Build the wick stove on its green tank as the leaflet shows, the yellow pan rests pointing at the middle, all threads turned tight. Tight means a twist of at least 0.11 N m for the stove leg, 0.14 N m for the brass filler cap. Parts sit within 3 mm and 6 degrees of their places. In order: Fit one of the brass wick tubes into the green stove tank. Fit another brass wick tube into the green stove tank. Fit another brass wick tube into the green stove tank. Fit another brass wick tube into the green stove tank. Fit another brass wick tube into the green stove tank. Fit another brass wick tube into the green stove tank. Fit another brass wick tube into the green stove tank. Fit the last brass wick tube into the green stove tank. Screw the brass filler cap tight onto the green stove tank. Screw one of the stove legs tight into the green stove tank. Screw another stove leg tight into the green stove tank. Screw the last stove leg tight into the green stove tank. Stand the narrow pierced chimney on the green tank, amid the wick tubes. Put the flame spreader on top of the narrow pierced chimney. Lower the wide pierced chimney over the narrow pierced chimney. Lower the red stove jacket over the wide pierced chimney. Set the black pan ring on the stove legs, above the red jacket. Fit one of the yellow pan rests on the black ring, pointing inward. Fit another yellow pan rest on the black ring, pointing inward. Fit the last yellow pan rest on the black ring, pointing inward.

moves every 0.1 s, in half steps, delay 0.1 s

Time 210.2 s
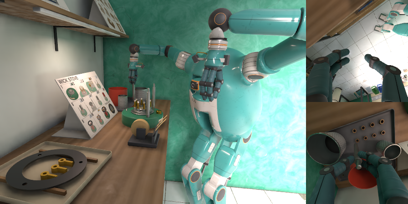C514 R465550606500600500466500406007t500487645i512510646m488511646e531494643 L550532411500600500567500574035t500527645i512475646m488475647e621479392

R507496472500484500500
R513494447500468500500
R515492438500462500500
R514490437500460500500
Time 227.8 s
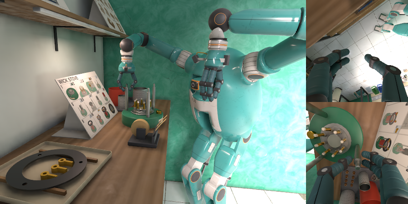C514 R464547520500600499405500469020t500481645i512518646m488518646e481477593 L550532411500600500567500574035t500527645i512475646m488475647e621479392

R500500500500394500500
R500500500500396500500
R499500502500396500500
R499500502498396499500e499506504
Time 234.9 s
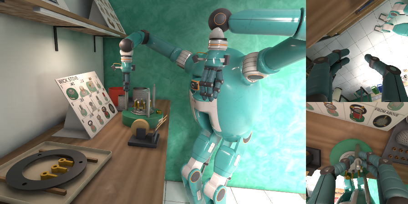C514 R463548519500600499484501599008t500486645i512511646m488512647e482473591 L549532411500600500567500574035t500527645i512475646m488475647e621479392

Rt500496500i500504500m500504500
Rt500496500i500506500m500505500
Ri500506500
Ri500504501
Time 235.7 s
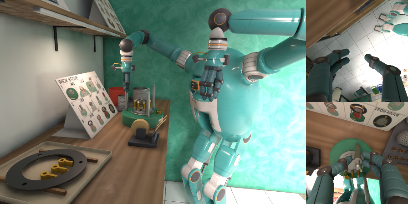C514 R464548520500600499477501597021t500481645i512519647m488518647e482473592 L550532411500600500567500574035t500527645i512475646m488475647e621479392

R500500500500400500500
R502498501500396500500
R502498501498396499500e498508506
R500500500498396499500
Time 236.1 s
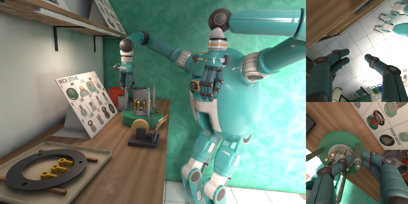C514 R464548520500600499416501555020t500481645i512518647m488518647e482475592 L550532411500600500567500574035t500527645i512475646m488475647e621479392

R500500500499394502500
R499502502500394500500e499504504
R499500502500396500500
R500500500500394500500
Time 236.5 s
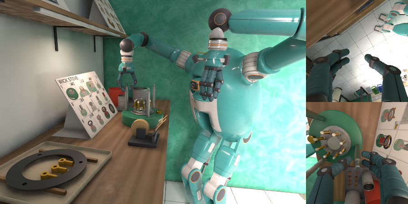C514 R464548520501600499402500478020t500481645i512518647m488518647e481476593 L550532411500600500567500574035t500527645i512475646m488475647e621479392

R500502503500396500500
R499500502498396499500e499506504
R500500500498394499500
R498498499500394500500
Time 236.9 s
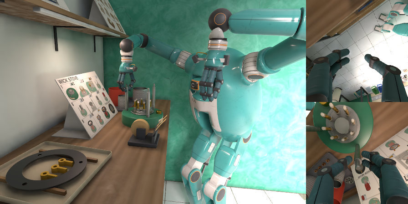C514 R464548520501600499439500421020t500481645i512518647m488518647e481478594 L549532411500600500567500574035t500527645i512475646m488475647e621479392

R499500502500396500500e499504502
R499500502500396500500
R498500499499394502500
R498500499500396500500
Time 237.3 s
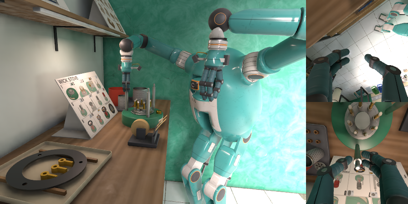C514 R464548520501600499525499403020t500481645i512518647m488518647e480480594 L550532411500600500567500574035t500527645i512475646m488475647e621479392

R498500499500396500500e498504499
R498500499500394500500
R500500500500394500500
R500500500500396500500e499504502
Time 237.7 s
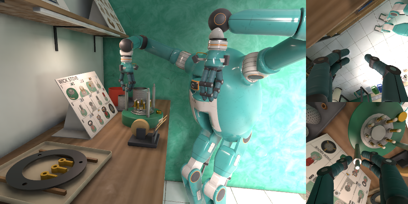C514 R463548520500600499587499451020t500481645i512518647m488518647e479482594 L550532411500600500567500574035t500527645i512475646m488475647e621479392

R500500500500396500500
R500500497500396500500
R500502497498396499500e498504499
R500500500500394500500
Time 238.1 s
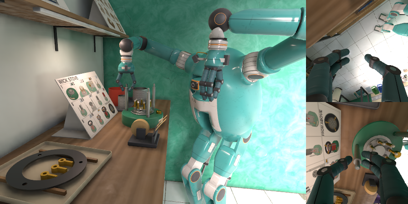C514 R463548520500600499596500527020t500481645i512518647m488518647e479483594 L550532411500600500567500574035t500527645i512475646m488475647e621479392

R500498500500394500500
R501500498500402500500
R500500500500440500500
hold
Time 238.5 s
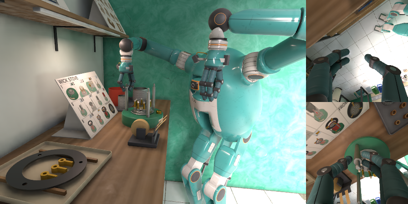C514 R463548520500600499553500585020t500481645i512518647m488518647e478485594 L550532411500600500567500574035t500527645i512475646m488475647e621479392

R500500500
hold
Rt500504500i500495500m500496500
Rt500505500i500494500m500495500
Rt500505500i500494500
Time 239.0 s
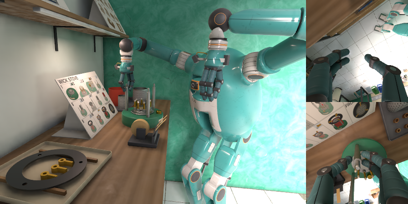C514 R463548520501600499550500586017t500482645i512516647m488517647e478485594 L550532411500600500567500574035t500527645i512475646m488475647e621479392

Rt500505500i500494500m500495500
Rt500499500i500494500m500495500
Rt500499500i500499500m500495500
Rt500507498i500495498m500497499
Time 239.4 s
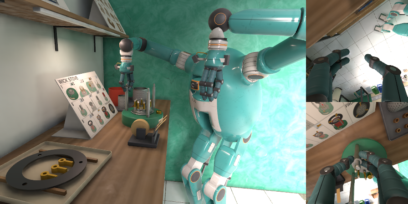C514 R463548520501600499550500586011t500484646i512511648m488512647e478485594 L550532411500600500567500574035t500527645i512475646m488475647e621479392

Rt500517493i500489495m500491496
Rt500525488i500483491m500485492
Rt500525487i500481491m500483491
R500498500500506500500i500481491m500483492
R500498500500544500500t500521489i500483492m500485493e503492500
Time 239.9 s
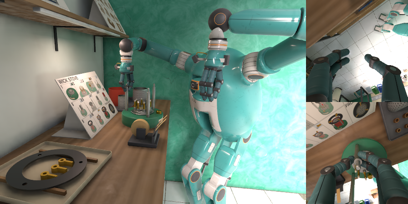C514 R463548520501600499552500586006t500487645i512510646m488510646e478485594 L550532411500600500567500574035t500527645i512475646m488475647e621479392

R500498500500586500500t500517492i500487494m500489495
R500498503500606500500
R500498503500608500500t500518492i500486494m500488495e504490501
R502500501500608500500t500521490i500484493m500486494
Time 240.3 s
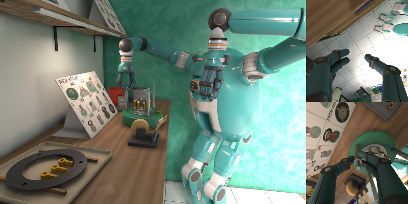C514 R463548520501600499592500539006t500487645i512510647m488511646e479484594 L549532411500600500567500574035t500527645i512475646m488475647e621479392

R502500501500610500500t500523488i500482491m500484492
R502500501500610500500t500524487i500481491m500483492e504488498
R502500501500608500500
R503498500500608500500
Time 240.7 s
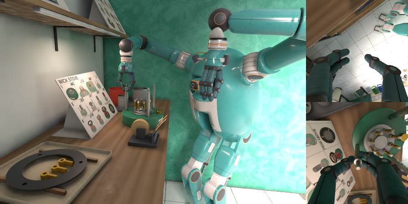C514 R463548520500600499586499449006t500487645i512510646m488510646e480481594 L549532411500600500567500574035t500527645i512475646m488475647e621479392

R503498500501610498500
R503500500501610498500e501494496
R503500500500608500500
R503498500502608501500
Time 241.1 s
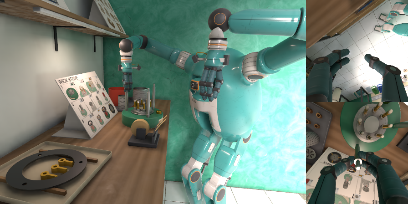C514 R463548520501600499521499402006t500487645i512510646m488510646e480480594 L549532411500600500567500574035t500527645i512475646m488475647e621479392

R501500498500608500500e504488498
R501500498500608500500
R501498498500608500500
R501500498500610500500
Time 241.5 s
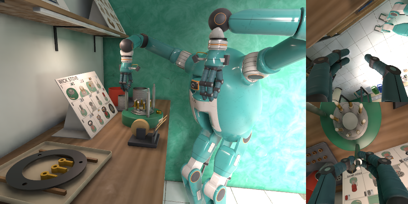C514 R464548520501600499451499413005t500487645i512509646m488511646e481478594 L550532411500600500567500574035t500527645i512475646m488475647e621479392

R501500498500610500500e504488495
R501500498501610498500i500484493m500482492
R500500500503602500500
R499500502502564501500i500488494m500479490
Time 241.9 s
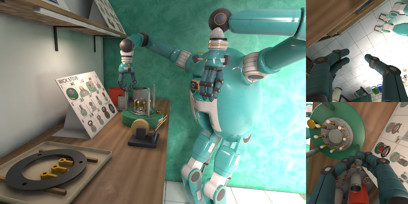C514 R464548520501600499401501485004t500488645i512505645m488514647e481477593 L550532411500600500567500574035t500527645i512475646m488475647e621479392

R498498503500524500500
Rt500522488i500491495m500477489
hold
hold
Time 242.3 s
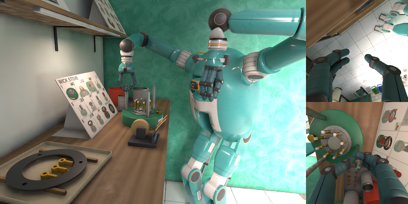C514 R464548520501600499400501495003t500489645i512504645m488514647e481477593 L550532411500600500567500574035t500527645i512475646m488475647e621479392

R499498502500530500500
R499498502500570500500e504490498
R499498502500564500500
R499498502500530500500t500521489i500494497m500475488
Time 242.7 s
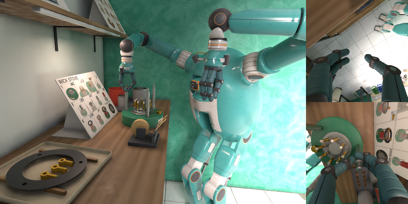C514 R464548520500600499403501526002t500489644i512502644m488515647e481476593 L550532411500600500567500574035t500527645i512475646m488475647e621479392

Ri500497498m500474487
hold
R500498503500502500500
R500498500500532500500
R500498500500570500500
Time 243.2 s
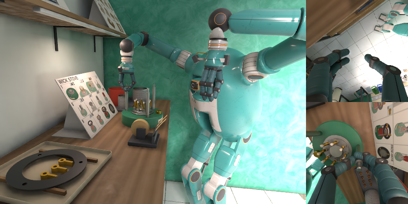C514 R464548520500600499406501533001t500490644i512501644m488515647e481475592 L550532411500600500567500574035t500527645i512475646m488475647e621479392

R499498502500564500500i500498499m500472486
R499498502500530500500
Ri500501500
R502498501
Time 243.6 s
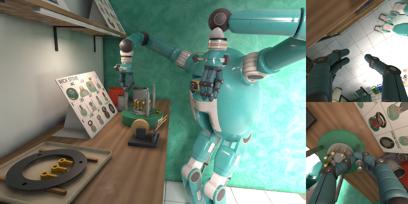C514 R464548520500600499424501565000t500491644i512500643m488516647e481475592 L549532411500600500567500574035t500527645i512475646m488475647e621479392

R502498501500502500500
R502498501500532500500i500501501m500470485e503494500
R500498500500572500500
R500498500500566500500
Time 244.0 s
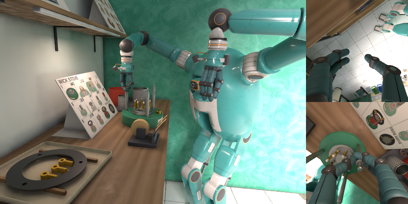C514 R464548520500600500437501577000t500491644i512500643m488516647e482475592 L549532411500600500567500574035t500527645i512475646m488475647e621479392

R502498501498530499500i500503501m500469484
hold
hold
Rt500517491m500476489
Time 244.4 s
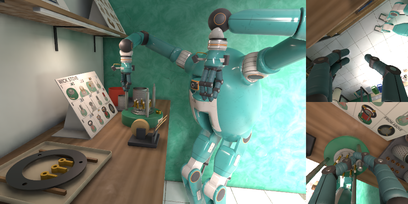C514 R463548520501600499455501589000t500491644i512499643m488518648e482474592 L549532411500600500567500574035t500527645i512475646m488475647e621479392

Rt500508497i500502501m500486495
Rt500499500i500501500m500499500
Rt500498500i500502500m500501500
Rt500497500i500503500m500502500
Rt500496500i500505500m500502499
Rt500493501i500516502m500505499
Rt500493501i500521503
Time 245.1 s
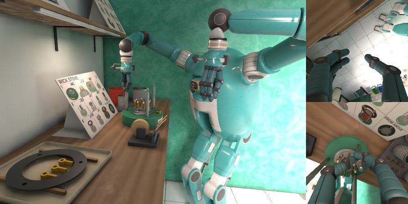C514 R463548519501600499455501589005t500488644i512500643m488521648e482474592 L549532411500600500567500574035t500527645i512475646m488475647e621479392

Rt500494501i500523504m500503499
Ri500520503m500499499
Ri500513502m500496500
R500492500t500499500i500499500m500495500
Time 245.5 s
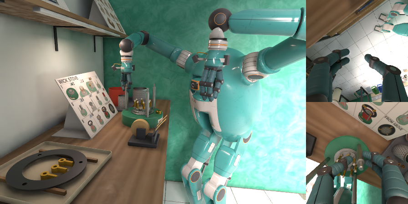C514 R464548520501600499455501589026t500481645i512525646m488524647e482474592 L550532411500600500567500574035t500527645i512475646m488475647e621479392

R498478499t500499500i500494500
R498462499i500492500e509484502
R500452500e510482503
R506450505500494500500e511486509
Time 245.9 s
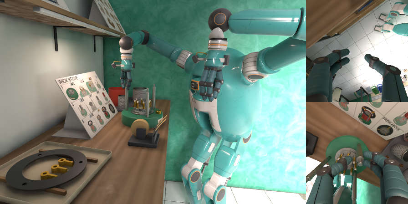C514 R464542520501600499455502589023t500480645i512521647m488520647e483472593 L549532411500600500567500574035t500527645i512475646m488475647e621479392

R510452513502486501500e513486513
R514468521502476501500
R518486526500470500500
R518492529501466498500
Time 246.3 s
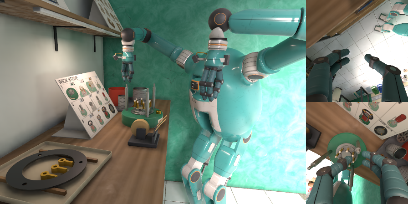C514 R466534522500600499446501584023t500480645i512519647m488520647e486470596 L550532411500600500567500574035t500527645i512475646m488475647e621479392

R516488528501466498500
R515484527500466500500
R513484525500466500500
R513490523500472500500
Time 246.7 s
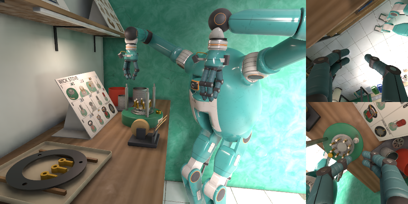C514 R469531529500600499426501567023t500480645i512519647m488520647e488472602 L550532411500600500567500574035t500527645i512475646m488475647e621479392

R514502521503480500500
R509506515501490498500
R504504505
R500502500500500500500
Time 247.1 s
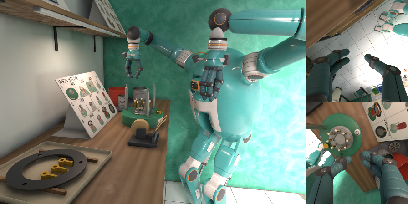C514 R472530533501600500416501555023t500480645i512519647m488520647e490474607 L550532411500600500567500574035t500527645i512475646m488475647e621479392

hold
hold
B501502495
B502505483
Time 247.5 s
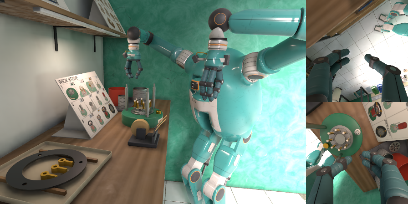C514 R472531533500600500416500555023t500480645i512519647m488520647e490474607 L549532411500600500567500574035t500527645i512475646m488475647e621479392

B504510468
B506514454
B507517443
B508520436
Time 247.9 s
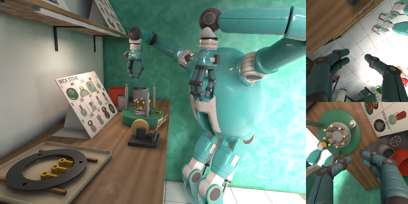C514 R474531542500600500423500564023t500480645i512519647m488520647e503474614 L538532412500600500575500566035t500527645i512475646m488475647e604479383

B509521431
B510522429
B510521431
B509519436
